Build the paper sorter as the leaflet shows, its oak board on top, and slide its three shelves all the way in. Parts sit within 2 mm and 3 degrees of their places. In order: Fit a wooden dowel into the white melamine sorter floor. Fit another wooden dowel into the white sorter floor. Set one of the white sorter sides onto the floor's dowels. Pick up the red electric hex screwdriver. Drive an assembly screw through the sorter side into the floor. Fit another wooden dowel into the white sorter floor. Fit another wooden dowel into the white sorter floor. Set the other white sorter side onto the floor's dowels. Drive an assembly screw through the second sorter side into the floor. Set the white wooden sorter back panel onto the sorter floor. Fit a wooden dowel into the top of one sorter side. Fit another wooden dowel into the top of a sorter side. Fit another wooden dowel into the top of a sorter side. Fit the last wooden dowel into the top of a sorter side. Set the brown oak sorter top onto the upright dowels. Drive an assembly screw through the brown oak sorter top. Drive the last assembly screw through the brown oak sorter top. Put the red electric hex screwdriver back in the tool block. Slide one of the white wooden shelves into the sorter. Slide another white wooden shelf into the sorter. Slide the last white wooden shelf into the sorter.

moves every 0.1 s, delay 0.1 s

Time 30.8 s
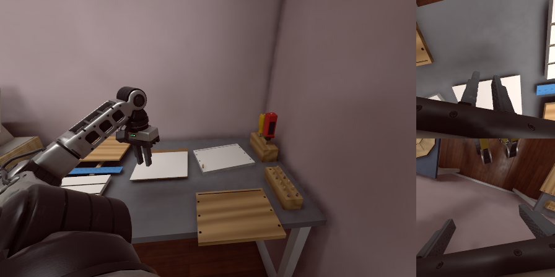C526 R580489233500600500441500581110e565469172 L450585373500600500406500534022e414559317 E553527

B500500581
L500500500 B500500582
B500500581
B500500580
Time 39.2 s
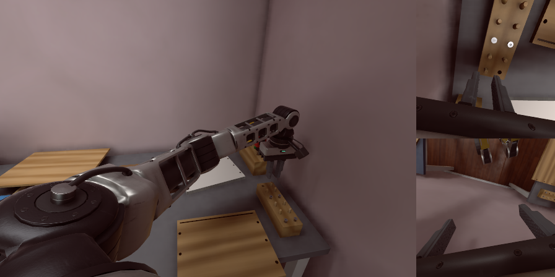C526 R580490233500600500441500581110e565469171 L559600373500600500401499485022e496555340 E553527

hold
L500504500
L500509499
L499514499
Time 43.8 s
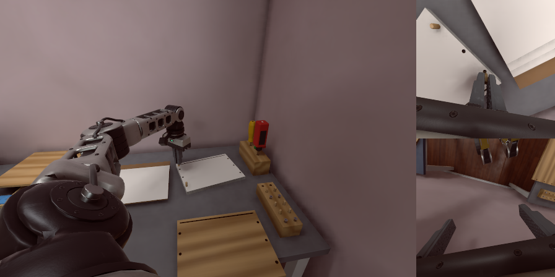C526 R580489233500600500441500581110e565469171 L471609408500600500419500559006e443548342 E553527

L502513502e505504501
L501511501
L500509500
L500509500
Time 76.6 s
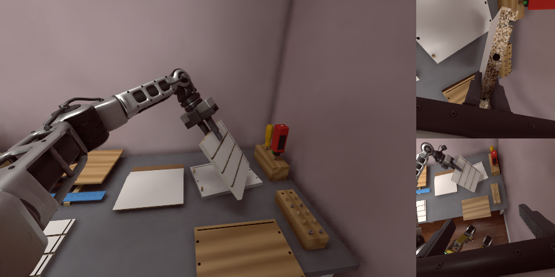C526 R567460283492583556599500515110e585473213 L509566380552584484580445474015e438534331 E531527

L475497518499482521500
L476497516500481520500
L478499514500480519500
L480500511501479518500
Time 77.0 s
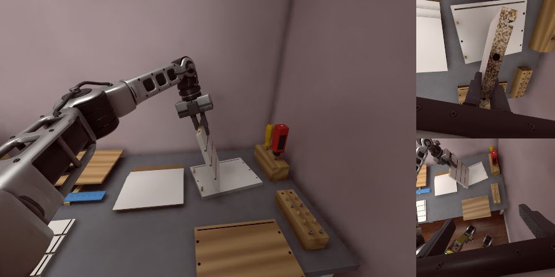C526 R567460283492583556599500515110e585473213 L498565388525597495597475500015e445527331 E531527

L485502507501481516500
L489503505501483513500
L493502503501488509500
L496501502501493505500
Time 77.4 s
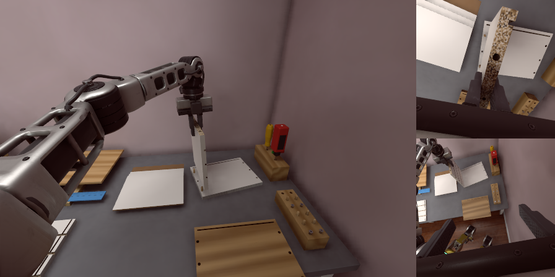C526 R567460283492583556599500515110e585473213 L492566391504600500596496527015e451524332 E531527

L499500500500497502500
hold
hold
L500501500499500501500
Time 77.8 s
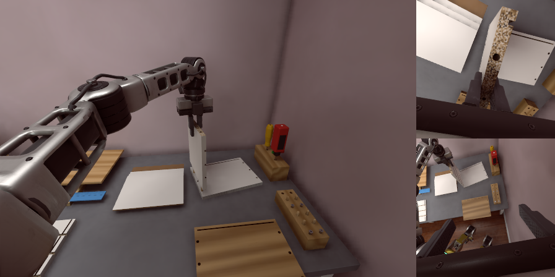C526 R567460283492583556599500515110e585473213 L492567392500600501595499531015e452524332 E531527

L500503501
L501504501499500501500
L500504501
L500503500499500500500
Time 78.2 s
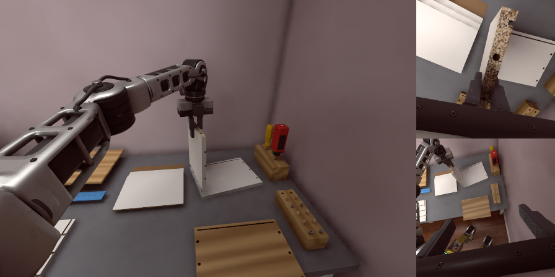C526 R567460283492583556599500515110e585473213 L492568392499600499595501531015e454524332 E531527

L500501501
L500500500
L499499499
L499499498
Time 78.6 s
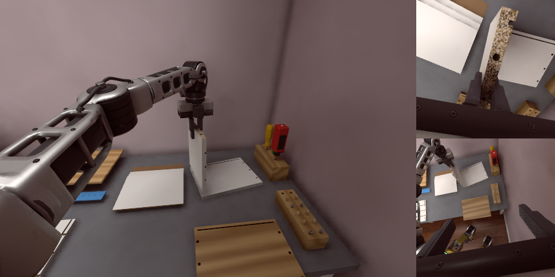C526 R567460283492583556599500515110e585473213 L492570392499600499595501531015e455525332 E531527

L500499498
L501500499
hold
L501500500
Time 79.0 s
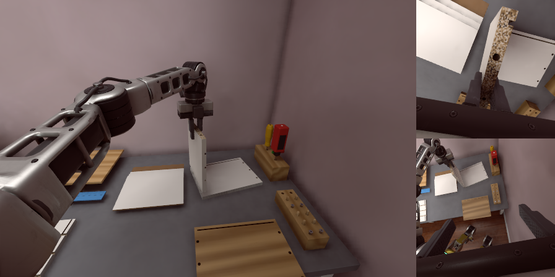C526 R567460283492583556599500515110e585473213 L492570392499600499595501531015e454525332 E531527

L501500500
L500500500
L499500499
L499503499
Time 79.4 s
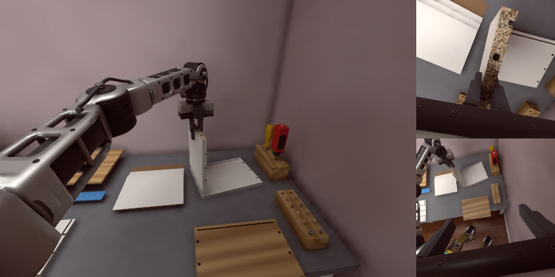C526 R567460283492583556599500515110e585473213 L492570392499600499595501531015e455525332 E531527

L499506499
L500507499
L500509500
hold
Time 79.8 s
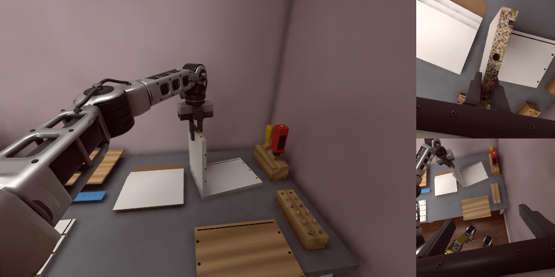C526 R566460283492583556599500515110e585473213 L492571392500600500595500531015e454526332 E531527

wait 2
L500509500
L500512500
L500515500
L499517500
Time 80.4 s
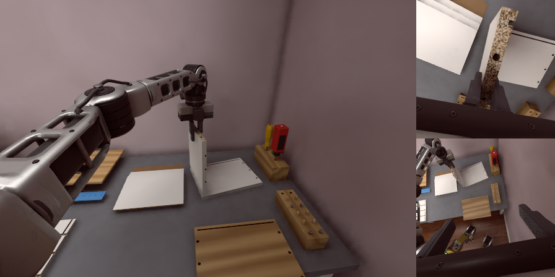C525 R567460283492582556599500515110e585473213 L492571392500600500595500531015e454526333 E531527

L498519503
L497520509
L497521508
L499522501
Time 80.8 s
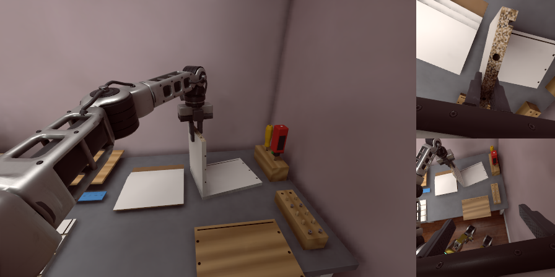C525 R567460283492582556599500515110e585473214 L492572394500600498595501531015e456527333 E531527

L501522494
L503523490
L502523492
L500523500
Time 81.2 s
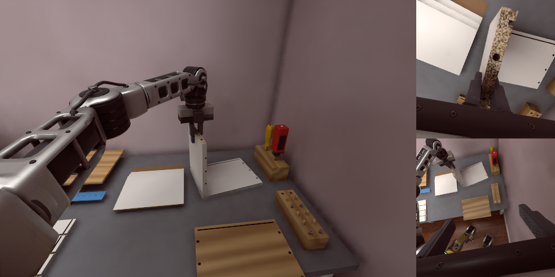C525 R567460283492582556599500515110e585473213 L492573391500600501595500531015e451527333 E531527

L498523508
L496522513
L496523510
L498523502
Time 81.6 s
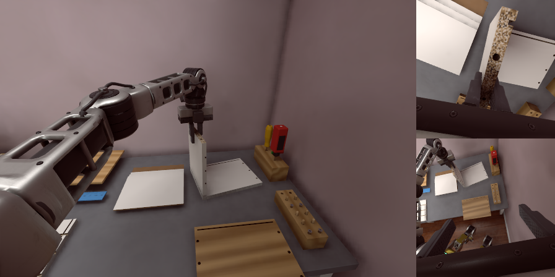C525 R567459283492582556599500515110e585473214 L492573394500600499595500531015e455527334 E531527

L501524495
L503524490
hold
L500524500
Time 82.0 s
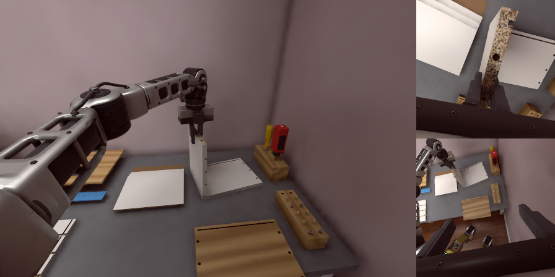C525 R566460283492582556599500515110e585473213 L492574391500600501595500532015e452527333 E531527

L497524508
L495525513
hold
L498524503
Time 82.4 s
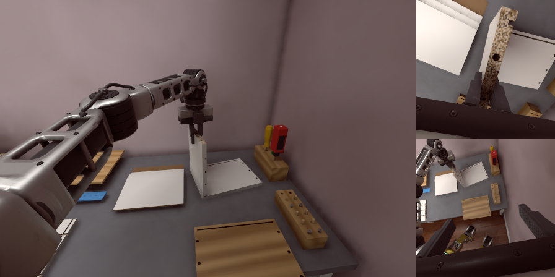C525 R567459283492582556599500515110e585473214 L492574394500600499595500531015e455528334 E531527

L501524495
L503524489
hold
L500524500
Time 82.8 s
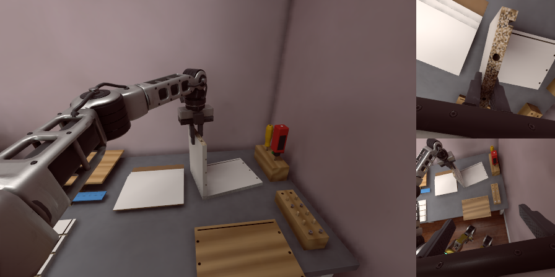C525 R566460283492582556599500515110e585473213 L492574391500600501595500532015e451527333 E531527

L497524508
L495524514
L495524512
L498524502
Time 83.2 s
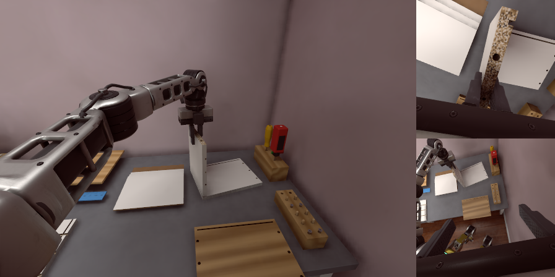C525 R567459283492582556599500515110e585473214 L492575394500600499595500531015e455528334 E531527

L500524494
L503525489
hold
L499525500
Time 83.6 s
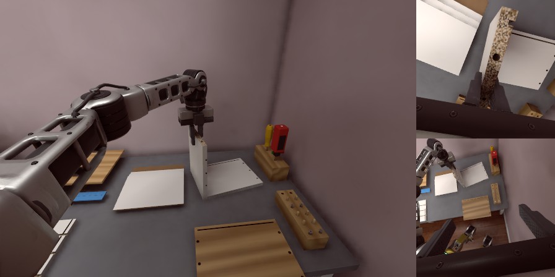C525 R566460283492582556599500515110e585473214 L493575391500600500595500532015e452528333 E531527

L496525509
L494525515
L494525513
L497526501
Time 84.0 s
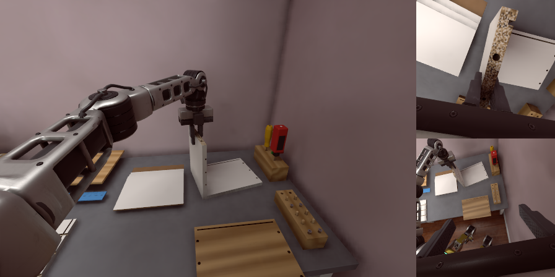C525 R567459283492582556599500515110e585473214 L492575394500600500595500531015e455528334 E531527

L498526496
hold
hold
hold
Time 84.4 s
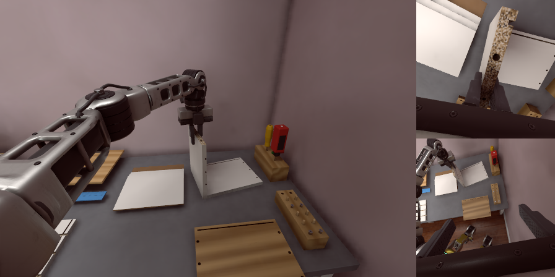C525 R566460283492582556599500515110e585473214 L492575393501600500595499531015e453528333 E531527

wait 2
L500523497
L500519497
L500512498
L500504499
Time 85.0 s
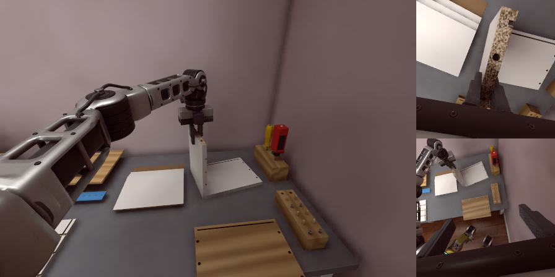C525 R567459283492582556599500515110e585473214 L492575393500600500595500531015e453528333 E531527

L500495500
L500486499
L500476495499502501500
L502473490501504499500
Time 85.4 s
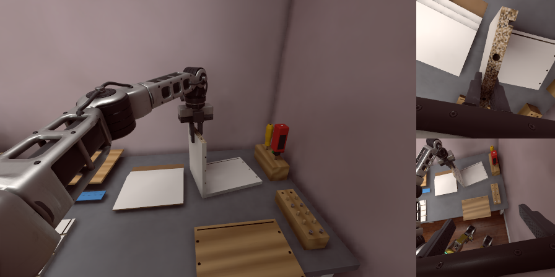C526 R567459283492583556599500515110e585473213 L492573392498600498595502531015e455526332 E531527

L502478479501505497500
L499486466500507497500
L498495457500509498500
L499501456500509498500
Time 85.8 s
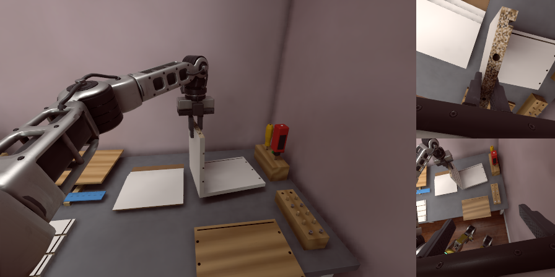C526 R566459283492583556599500515110e585473213 L492565383497600499597503524015e446523331 E531527

L499508465499507498500
L500513476499506498500
L500515488
L501513496500501498500
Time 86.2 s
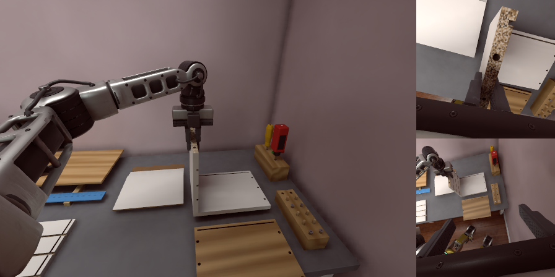C526 R567459283492583556599500515110e585473213 L491569369497600499599503512015e434526329 E531527

L501511500
L501509500
L499507499
L499505499
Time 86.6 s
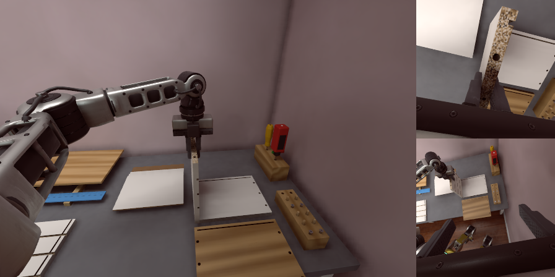C526 R567460283492583556599500515110e585473213 L491575368500600500599500512015e431529329 E531527

hold
hold
L500498500500500500500
hold
